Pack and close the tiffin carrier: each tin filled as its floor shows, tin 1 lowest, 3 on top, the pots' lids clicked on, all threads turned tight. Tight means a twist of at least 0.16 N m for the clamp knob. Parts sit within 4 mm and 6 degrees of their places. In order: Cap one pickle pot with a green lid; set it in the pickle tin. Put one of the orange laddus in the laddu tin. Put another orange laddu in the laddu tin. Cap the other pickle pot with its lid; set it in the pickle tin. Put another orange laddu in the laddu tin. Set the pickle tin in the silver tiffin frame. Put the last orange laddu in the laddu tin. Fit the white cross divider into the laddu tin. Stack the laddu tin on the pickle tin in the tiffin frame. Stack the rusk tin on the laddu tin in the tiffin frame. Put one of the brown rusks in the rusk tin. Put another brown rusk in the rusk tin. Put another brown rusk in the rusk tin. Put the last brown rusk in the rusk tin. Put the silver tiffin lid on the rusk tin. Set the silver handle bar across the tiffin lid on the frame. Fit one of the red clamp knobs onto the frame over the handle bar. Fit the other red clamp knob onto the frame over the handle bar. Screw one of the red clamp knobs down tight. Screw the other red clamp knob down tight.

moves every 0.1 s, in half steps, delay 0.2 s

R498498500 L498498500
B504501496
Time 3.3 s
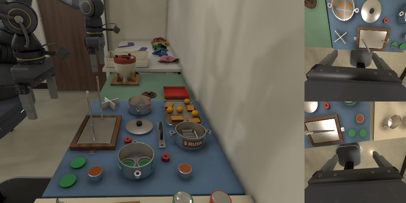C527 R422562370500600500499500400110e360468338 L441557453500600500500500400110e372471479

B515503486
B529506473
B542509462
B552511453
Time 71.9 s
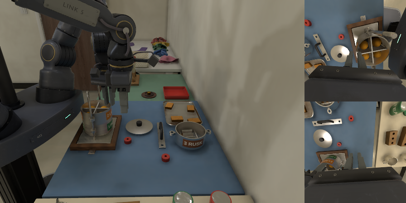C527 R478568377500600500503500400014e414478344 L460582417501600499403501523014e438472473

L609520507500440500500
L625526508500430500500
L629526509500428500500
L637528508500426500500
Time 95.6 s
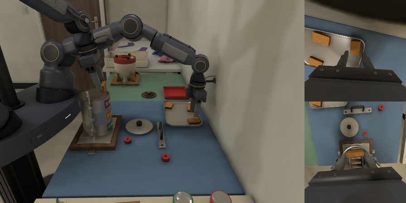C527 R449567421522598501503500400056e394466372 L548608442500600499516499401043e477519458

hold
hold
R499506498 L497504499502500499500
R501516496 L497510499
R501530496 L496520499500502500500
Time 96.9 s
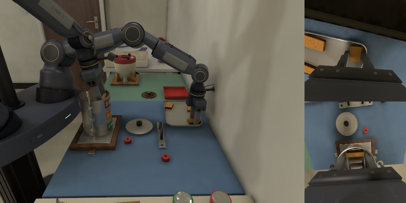C527 R450581421521598500502500400056e399469379 L548618442500600500515500401043e479525457

hold
hold
R497500499500500500505 L497498499500500500497
hold
hold
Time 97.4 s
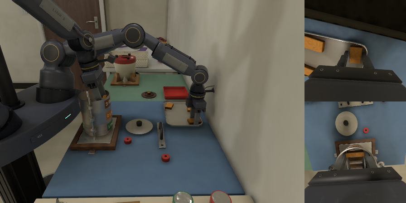C527 R450582421521598500502500400056e399469379 L548619442500600500515500401043e479525457

L498496501500500500497
hold
L497496499500500500497
L497498499
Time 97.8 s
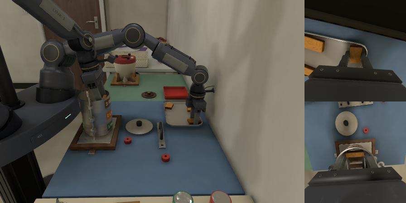C527 R450582421521598500502500400061e400469379 L548619442500600500515500401036e479525457

hold
hold
hold
R496488499 L497486499
R494476500 L496472499
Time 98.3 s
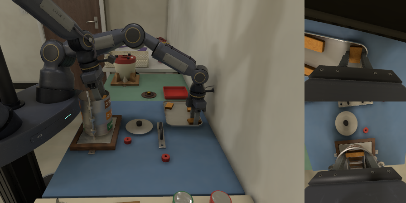C527 R450582421521598500502500400061e400469379 L548619442500600500515500401036e479526457

R491462499502498499500 L491452497497502499500
R491452499502496499500 L479436494494504500500
R499448498501488497500 L457430491484508501500
R512450498503478495500 L434434485473512502500
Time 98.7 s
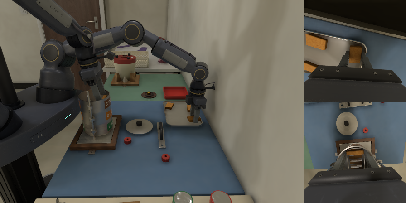C527 R449576421521598501503501400061e396467375 L547612442500600499514499401036e477518459

R530452496504464494500 L413430484463516503500
R545454496506452492500 L399424480459520505500
R558454496507440489500 L392418478455522504500
R564456496509434489500 L391418476455522504500
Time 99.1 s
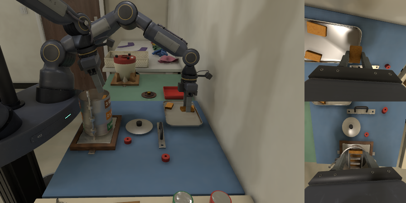C527 R453566421524597508523503403061e396466365 L532598439498598478505478403036e467500474

R568458495509430489500 L390418479455520504500
R566458496508430487500 L391418481456520506500
R560460497508436487500 L395420481456522506500e438474562
R554464497507440489500 L402424483459520505500e443480552
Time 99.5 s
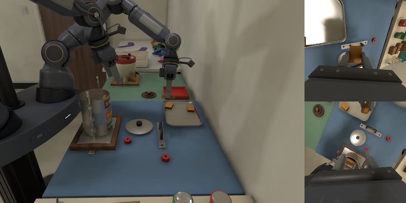C527 R467557420523594526566505425061e404470353 L510581434491586449491449415036e451488490

R546474498505448490500 L415436485465516503500e450482535
R538484500506458492500 L430448485470514504500
R528496503504470494500 L445470480478510503500
R521508508503480495500 L458490474486508502500
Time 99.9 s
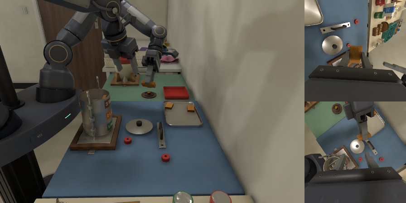C527 R479550420515590540592501461061e413477347 L489565430480567429482426435036e440484498

R509514510501490497500 L475504474492504502500
R502514508 L488508481
hold
L497500497
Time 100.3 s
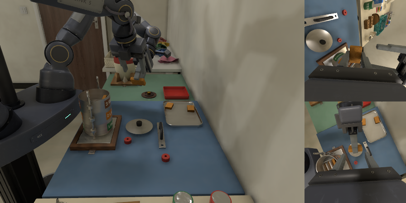C527 R483552422513590542595500470061e418480347 L484565426477562425481422441036e440484499

R497498499 L497500499
hold
hold
hold
R499508503500498500503
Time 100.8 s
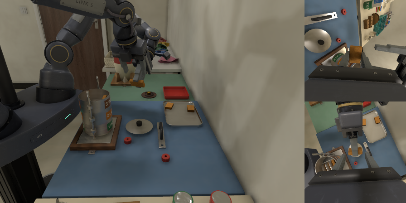C527 R483553422513590542595500470061e418480347 L484565425477562425481422441036e440484499

R500516506
R502528512499500498500
R502536514
R502534514
R502528512
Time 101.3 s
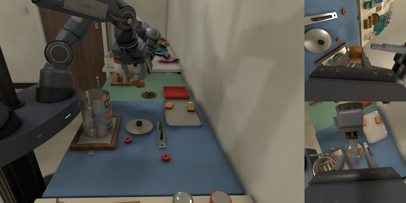C527 R483557424513590542596500471064e421482349 L484565425477562425481422441036e440484499

R501518508
R499510504
hold
hold
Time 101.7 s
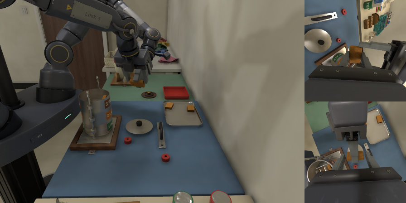C527 R484563427513590542596499470064e423484351 L484565425477562425481422441036e440484499

hold
R497498499500502500497
R497500499500502500496
hold
hold
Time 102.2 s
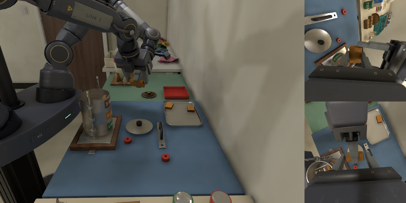C527 R484563427514590542595499470064e423484351 L484565425477562425481422441036e440484499

R497498499502500499497
hold
R497498499500500500497
hold
